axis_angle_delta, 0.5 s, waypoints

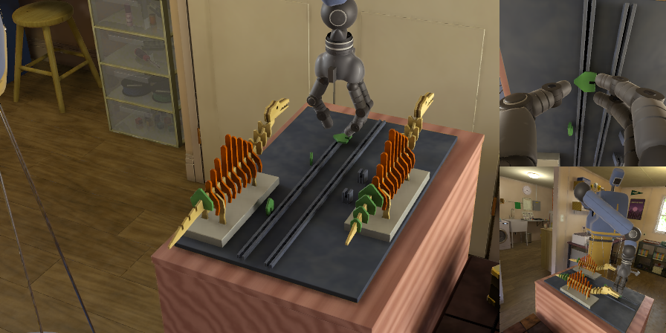R 862 -100 60, 1 -2 -100, 72 -69 2, 35, tips 0 -29 176, 15 28 178, -15 28 178. Base. Camera 284 -1552 927, 20 82 -53, 96 -27 -5

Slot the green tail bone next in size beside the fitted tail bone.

position: 0.0 0.0 -2.3; gripper: 3.5; thumb: 0.0 0.0 0.0; index: 0.0 0.0 -0.1; middle: 0.0 0.0 0.0
base: 0.0 0.0 0.0
